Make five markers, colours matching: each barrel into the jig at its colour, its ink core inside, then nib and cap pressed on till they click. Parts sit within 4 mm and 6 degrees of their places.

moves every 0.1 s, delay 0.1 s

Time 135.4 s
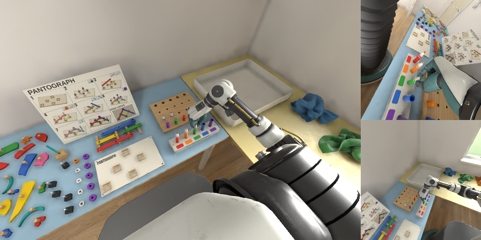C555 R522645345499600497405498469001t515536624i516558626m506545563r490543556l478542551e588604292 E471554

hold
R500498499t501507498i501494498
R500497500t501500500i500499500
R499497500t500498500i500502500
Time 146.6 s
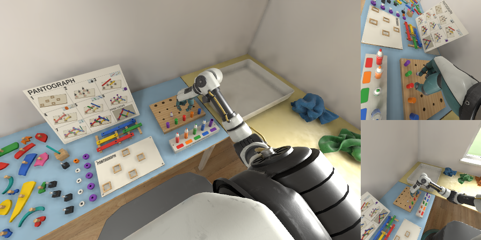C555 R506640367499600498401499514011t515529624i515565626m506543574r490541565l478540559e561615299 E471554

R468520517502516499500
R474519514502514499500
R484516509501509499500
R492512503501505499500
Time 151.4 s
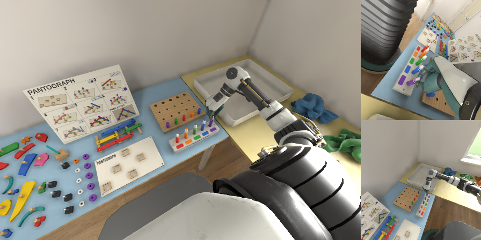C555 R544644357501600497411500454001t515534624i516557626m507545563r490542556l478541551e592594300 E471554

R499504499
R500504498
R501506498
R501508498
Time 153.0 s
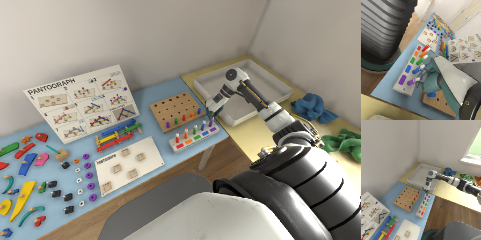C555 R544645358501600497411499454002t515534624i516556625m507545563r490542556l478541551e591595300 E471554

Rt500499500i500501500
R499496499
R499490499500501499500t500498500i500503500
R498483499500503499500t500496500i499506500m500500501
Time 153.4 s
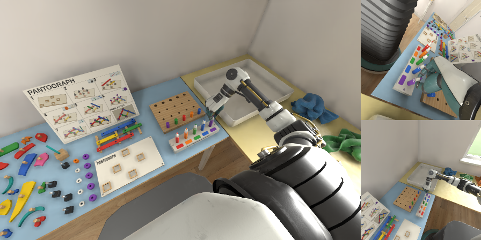C555 R544644357501600497411499454004t515532625i516558626m507545563r490542556l478541551e592594299 E471554

R495478500500506500500t500491500i499511500m500500502r500498503l501498503
R490478502500510500500t500494500i499508500m500499507r500498506l501498505
R479486507501513500500t501497500m500499505l500499504
R467496511501515501500m500498505l500500502
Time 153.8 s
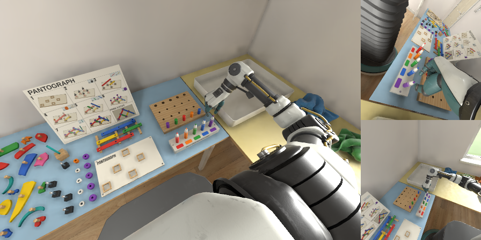C555 R541636358502600497407500464016t515525625i515568626m507544567r490540560l479539555e596588300 E471554

R460506512501517501500t500501500m500499504r500500502l500500502
R458513513501519500500r500500502
R459517513501519499500r500500502
R461519512502518500500m500501502r500500502l501500502
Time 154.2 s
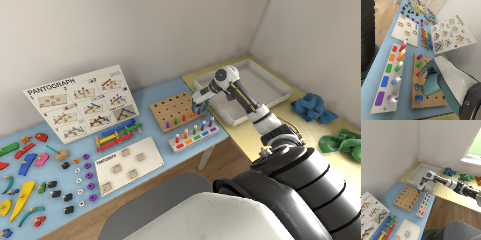C555 R525640364500600498401500490015t515526625i515568626m507542572r490540563l478539557e584601300 E471554

R464521511502518500500r500500502
R470522509502516500500r500500502
R479519506501512500500m499501501l500500501
R488514503501507499500
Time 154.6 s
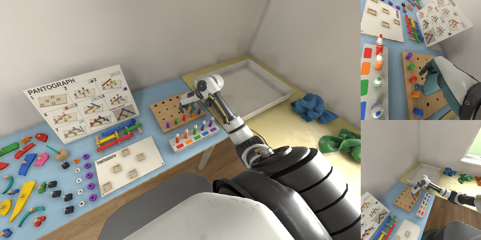C555 R510649369499600499401500515015t515526624i515568626m507543573r490540566l479539559e566615297 E471554

R496508501501503499500
R499504499
hold
hold
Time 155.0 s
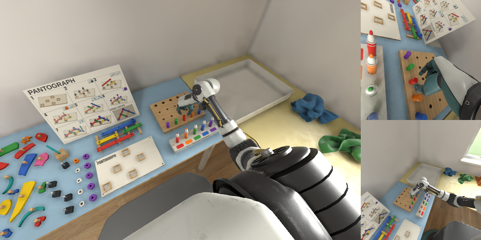C555 R509653370500600500402500519015t515526624i515568626m506544574r490540566l478539559e561618295 E471554

hold
hold
hold
R499502499
R499505499
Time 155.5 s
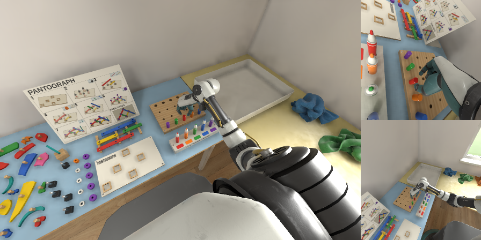C555 R509653370500600500402500519015t515526624i515568626m506544574r490540566l478539559e561618295 E471554

R499508499
R499510499t500505500i500494500
R499508499
R499505499t500505500i500493500
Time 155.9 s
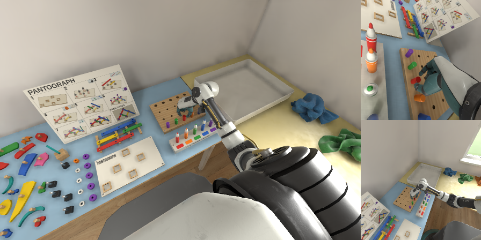C555 R508658370500600500402500519012t515528625i515565626m506544574r490540566l478539559e559618294 E471554

Rt500505500i501493500
Rt500502500i501493500
Rt501503499i501496499
R500498499t501508498i501493497m500500499r500500498l501500499
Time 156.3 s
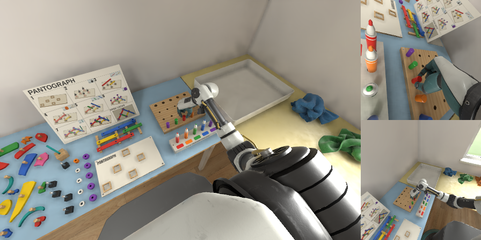C555 R508659370500600500402500519007t515530625i516560627m506544574r490540566l478539559e559619294 E471554

R500492499t501513496i501490496m500500497r500500497l501500497
R500484498500498500500t501513496i502489496
R498475493500495500500t501513496i502488496m500500497r500500497l501500497
R496468487500492500500m500500497r500500497
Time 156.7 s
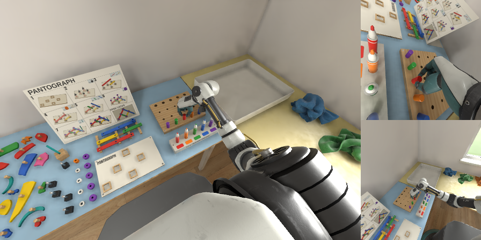C555 R509654369500600500401500517005t515532624i516560626m506544572r490540563l479539557e560618295 E471554

R493465477500490500500m500500497l501501498
R491466467500488500500m500500497r500500497l500500498
R489469460500487500500
R489472458500488500500m500500497r500501497l500500498
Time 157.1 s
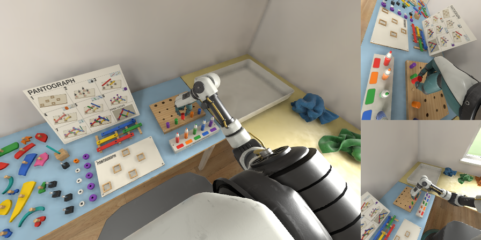C555 R505640358500600501400500501005t515532624i516560626m506544568r490540560l479540554e564617295 E471554

R488475456499488500500
R488478458499488500500m500500497r500501498l500501498
R489483463499490500500
R491488470499492500500t502512497m500500497r500501499l500501499
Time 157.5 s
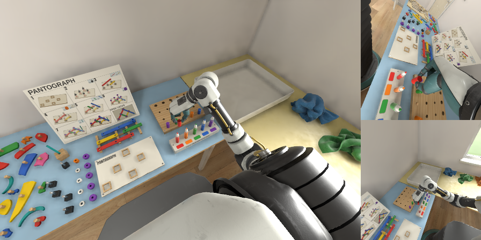C555 R501630341500600501401501483005t515532624i516560626m506545565r490541557l479540552e565618291 E471554

R494494479499495500500
R496499488499497500500
R497502495r499501499l500501500
R499502498
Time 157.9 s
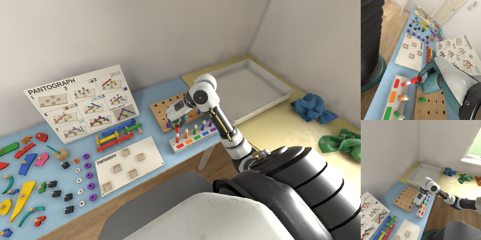C555 R499629333500600500403500477006t515532624i516560626m506545563r490542557l478541551e563621288 E471554

hold
hold
hold
R499503499501500501500
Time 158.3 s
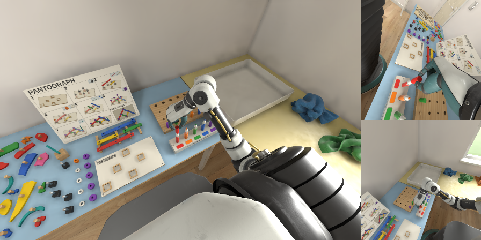C555 R499629333500600500403500477006t515532624i516560626m506545563r489542556l478542551e563621288 E471554

R500507499
R500513499500500501500
R500517499
R499514499
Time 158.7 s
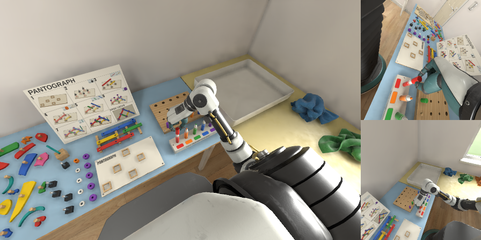C555 R499634333499600500403499476006t515532624i516560626m506545563r489542556l478542551e564621285 E471554

R499509499t501509497i501491497
R499504500t500503499i500497499
R499502500t500499500i500501500
Rt500497500i500503500
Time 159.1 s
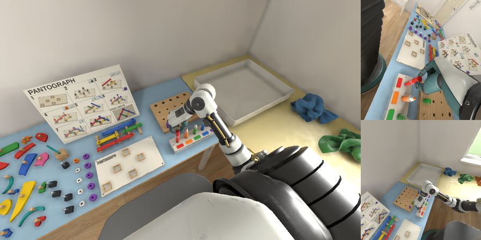C555 R499638333499600500403499476007t515531624i515560626m506545563r489542556l478542551e563623282 E471554

R499498499t500495500i500505500
R499492499
R499486499t500506500i500494500m500499512r501498510l501497509
R499487500t500507500i500494500
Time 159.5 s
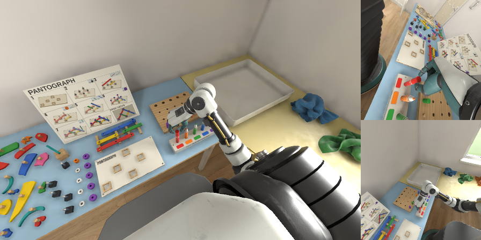C555 R499636333499600500403499477013t515526624i515565626m506544563r490542556l478542551e563623283 E471554

R499491500i501493500r500499508
R499495500t500505500i501493500
Rt500505500i501493500
Rt500505500i501493499
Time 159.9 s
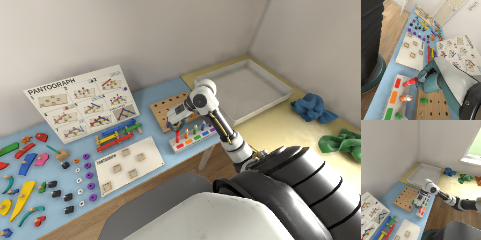C555 R499633333499600500403499476000t515535625i516556627m506544574r490540566l479539560e564621285 E471554

R499500500t500505500
R499502500t500505500
R498504499t500502499i500498499
R499506498t501506498i501493498m500500499r500500499l500500499
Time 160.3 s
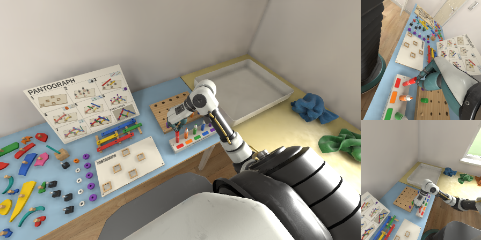C555 R499634333499600500403499477000t515539625i517552626m506544574r490540566l479539560e564622285 E471554

R500507498i501494498m500500497r500500497l501500497
R501510498t500507498i501492498
R502512498t501511496i502488495m500500497r500500497l501500497
R502512499t501513495i502487495m500500497r500500497l501500497
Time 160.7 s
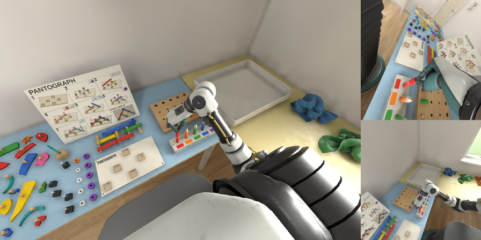C555 R498635333498600501403498476000t515538625i517549625m506544572r490540563l479539557e563622285 E471554

Rm500500497
R501505501i502490496m500500497r500500497l500500498
R500500502m500500497l500500498
R499499502t502510498i501496499m500500497r500501497l500501498
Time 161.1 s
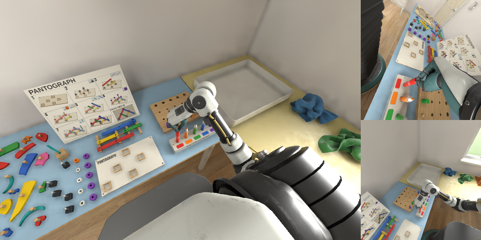C555 R499635333498600501403498476000t514538624i518547624m506544568r490540560l479539554e564622284 E471554

Rm500501498r500501499
Rt502509498i500497499r500502500l500502500
Rt501505499i499501500m500500503r500500502l500500502
Rt501503499i499501500m500499505r500500504l500499504
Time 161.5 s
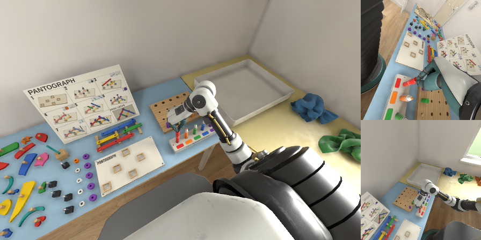C555 R499635333499600500403499477000t514539625i518549625m506545565r490542559l479541553e563622284 E471554

Rt501505499i500499500m500499506r500499505l500499504
Rt501503499i500501500m500500504l500500503
Rt501506498i500498499m500500503r500499503l501500502
Rt502515495i502488495m500500498r500500498l501500499
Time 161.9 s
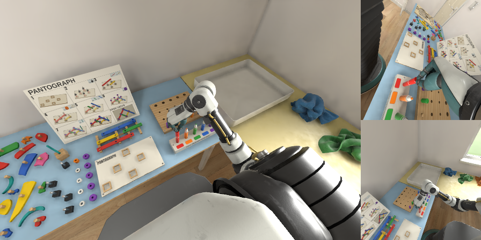C555 R499635333499600500403499477000t514539625i517551625m506544572r490541564l478540558e563622284 E471554

Rm500500497l501500498
Ri503485494
Rm500500497r500500498l500500498
R500497499t502509497i502490496m500500499l500500499
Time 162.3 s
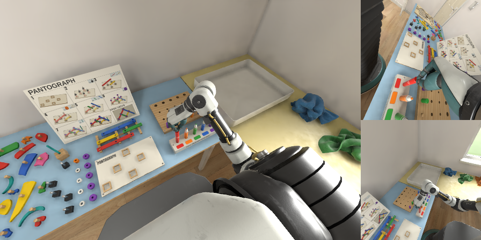C555 R499635333498600500403499477000t514540625i517550625m506544569r490540562l479540556e563622284 E471554

R500493500500501500500t502498499i500503500m500500502r500500502l500500502
R503493507501503500500t501488500i498515501m500500505l500500502
R507497517501505500500t501486500i498518500m500500505
R513504528500508500500i498514500r500500502l500500502
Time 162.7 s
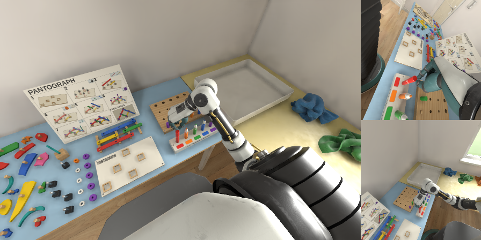C555 R500633335499600501402499479002t515534624i516558626m506543572r490540563l479540557e566621286 E471554

R518510539499511500500
R521514544500512500500r500500502
R521516544500512499500l500500501
R521517544500512499500
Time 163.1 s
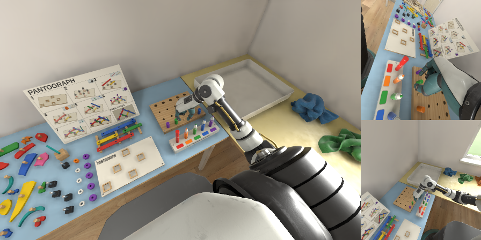C555 R508638352499600500400499495015t515526624i515567625m506544574r491540565l479539559e573614292 E471554

R520519544501513500500
R518519539501512500500
R516519533501510499500
R511516523501507499500
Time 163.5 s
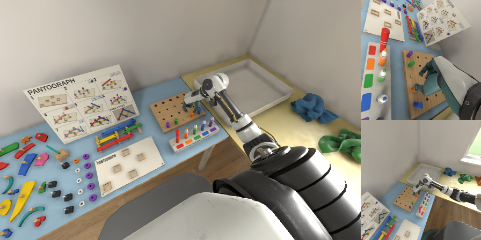C555 R517647371499600499401499513015t515526624i515567625m506544574r491540566l478539559e572611297 E471554

R506513512501504499500
R502508504
R500504500501501500500
hold
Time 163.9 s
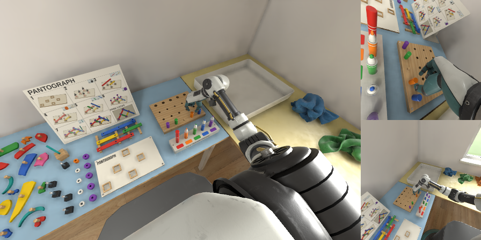C555 R520653376500600500402500519015t515525624i515567625m506544574r491540566l478539559e569612299 E471554

R500499499500500500500
hold
hold
R499502499
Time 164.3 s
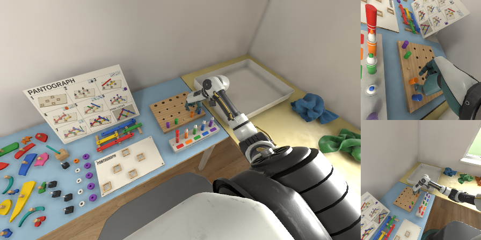C555 R520653376500600500402500519015t515525624i515567625m506544574r491540566l478539559e569612299 E471554

R499505499
R499508499
R499509499t500506500i500496500
R499508499
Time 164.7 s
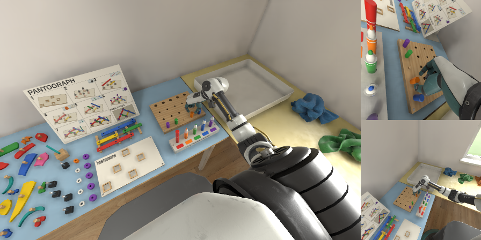C555 R520656376500600500402500519015t515526625i515567625m506544574r491540566l478539559e568613299 E471554

R499505499t500506500i500495500
Rt500505500i500495500
Rt500505500i501495500
Rt500501499i500499499
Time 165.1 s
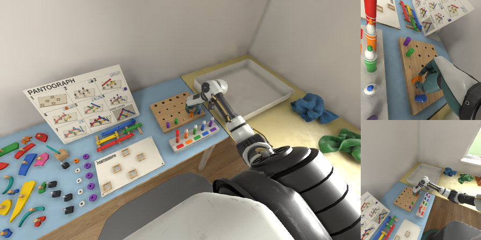C555 R520659376500600500402500519006t515532625i515562626m506544574r491540566l478539559e567613298 E471554

R500497499t501506498i501495498m500500499
R500492499t501510497i501491497m500500497r500500497l500500497
R499485498500498500500t501512496i502489497l501500497
R498475493500495500500m500500497
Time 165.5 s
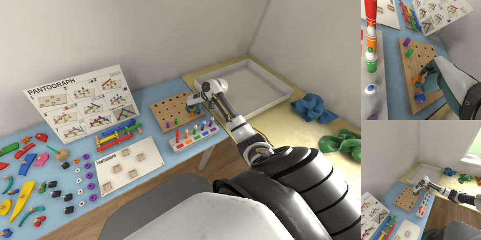C555 R520657376500600500402500519005t515533624i516561625m506544572r491540564l478539558e567613298 E471554

R497467487500492500500m500500497r499500497l501501498
R494465476500490500500m500500497l500500498
R491467466500489500500m500500497r500500497l500500498
R489469460500487500500t501510497m500500497r500501497l500500498
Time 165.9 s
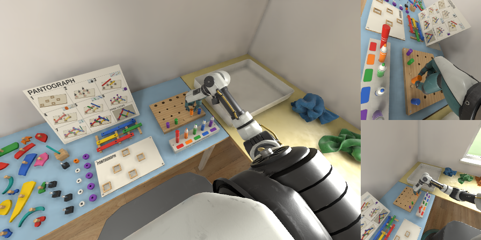C555 R518644369500600501400500506004t515533624i516561625m506544568r490540561l479540555e573610299 E471554

R489472458499487500500
R488475457499488500500m500500497r500501497l500501498
R488478458499488500500
R489483463499490500500
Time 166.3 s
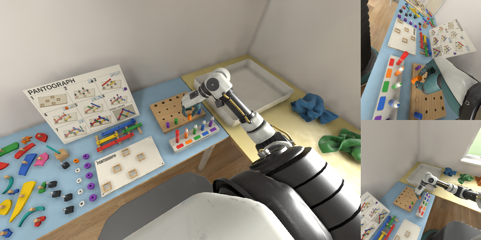C555 R513632351500600501401500488004t515533624i516561625m506544565r490541557l478541553e581607296 E471554

R491488469499492500500m500501498r500501499l500501499
R494494479499495500500
R496499489500497500500
R498501496
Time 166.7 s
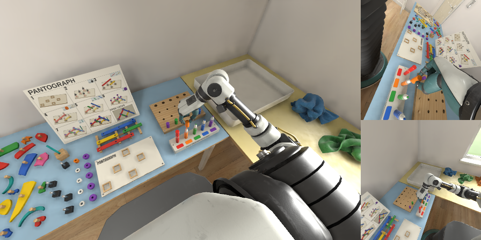C555 R510628340500600500403500478005t515533624i516561625m506545563r490542556l478542551e585605294 E471554

R498501498
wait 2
R499499500
hold
R499500500499500501500
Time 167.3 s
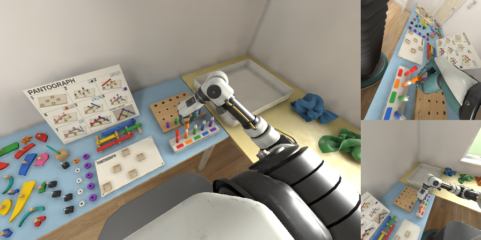C555 R510629339500600500403500476005t515533624i516561625m506545563r490542556l478542551e584606293 E471554

R500503500499500504500
R502508501499500506500
R502513500
R500516499499500501500t502510497r499501499
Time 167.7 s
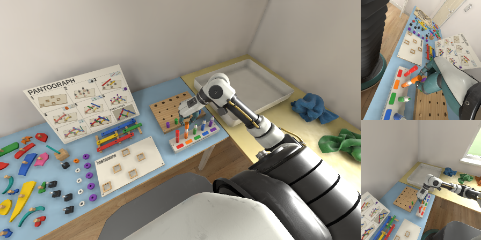C555 R510631339496600499403496476005t515533624i516561625m506545563r490542556l478542551e588604292 E471554

R498514499
R498509500t502508498i501492497r500501500
R499505500t500503499i500497499r501500500
Rt499499500i500501500
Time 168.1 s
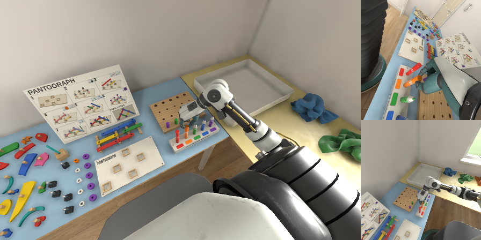C555 R510638339494600498403494476005t516533624i516561625m506545563r490543556l478542551e586607290 E471554

R499500499t499497500i500503500r500499500
R499498499
R499492500
R499486500t500504500i500497500m500499512r500498510l501497508
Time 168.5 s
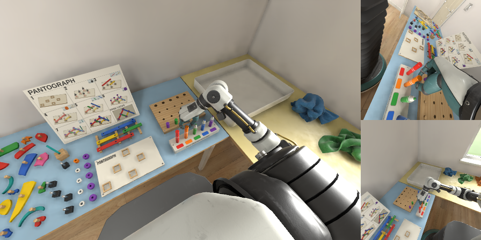C555 R510638339494600498403494476009t515530624i516564625m506545563r490542556l478542551e585608289 E471554

R498486499
R497490499
R497494499t500503500i500496500
Rt500503500
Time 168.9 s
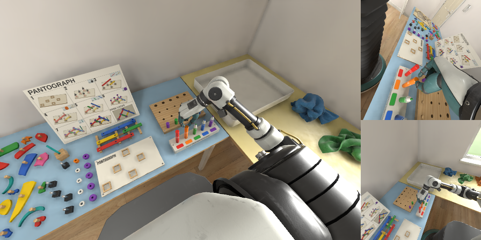C555 R510634339494600498403494477004t515534624i516562625m507544574r490540565l479539559e587605291 E471554

R499500500t500503500i500496500
R499501500t500503500i500496500
R499502499t499503500i500496500
R499503499t499503500i500496500
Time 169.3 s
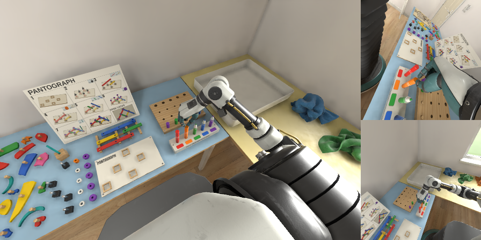C555 R510634339494600498403494476000t516537624i516557625m507544575r490540566l479539559e586606292 E471554

R499506499t500503500i501496500
R500507498t500504500i500496500
R501509498t501500500i501498499
R500511498t501503499i501493497m500500498r500500499l500500499
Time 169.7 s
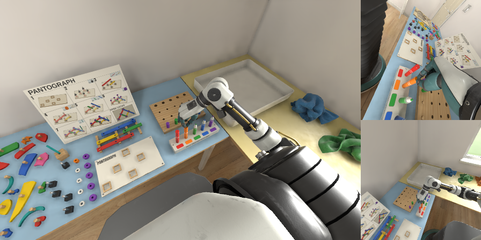C555 R510635339494600499403494476000t514541624i516555626m507544575r490540566l479539559e586607291 E471554

R500511499t502507497i502489495m500500497r500500497l500500497
R500510499t502508497i502487495m500500497l501500497
R499504500m500500497r500500497
R499499501m500500497r500500497l501501497
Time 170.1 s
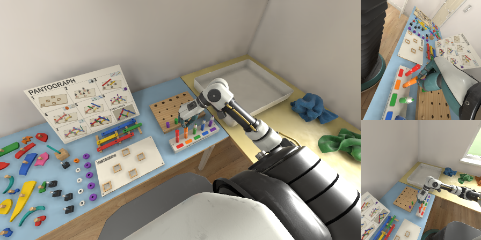C555 R510636340494600499403494476000t514542623i516556626m507544572r491540563l479539557e586607291 E471554

R498498501m500500497
Rm500500497r500500497
Rm500500497r500500497l500500498
R499499499
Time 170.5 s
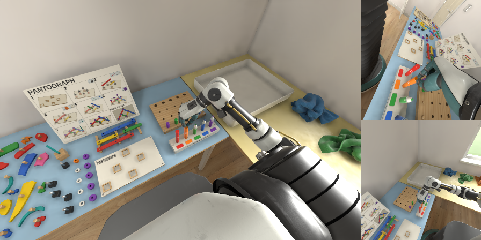C555 R510635339494600498403494476000t514541623i516555626m507544568r491540560l479540554e586606291 E471554

Rt502507497i502489496m500500497r499501498l500501498
Rt501504499i501493498m500500497
Rt501503499i501494498m500500499r499502500l500501500
Rm500500501l500500501
